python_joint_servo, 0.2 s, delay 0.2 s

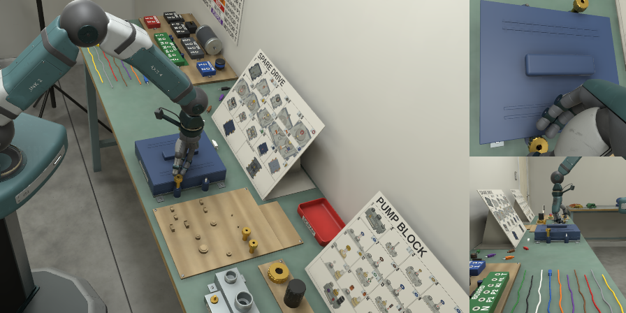R joints -39 37 102 41 -47, 426 281 85, -4 -60 -80, 5 80 -60, 28, tips 15 25 124, 24 68 125, 7 68 125. Torso joints 677. Base. Camera 782 -706 1109, -15 73 -67, 94 30 12
arm.servo_j([-0.685, 0.646, 1.779, 0.721, -0.824])
arm.gripper.move(0.028)
arm.move_thumb(0.015, 0.025, 0.124)
arm.move_index(0.024, 0.068, 0.125)
arm.move_middle(0.007, 0.068, 0.125)
torso.move(0.677)
base.move(0.000, 0.000, 0.000)

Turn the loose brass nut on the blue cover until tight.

arm.servo_j([-0.710, 0.594, 1.884, 0.664, -1.360])
arm.move_middle(0.007, 0.067, 0.125)
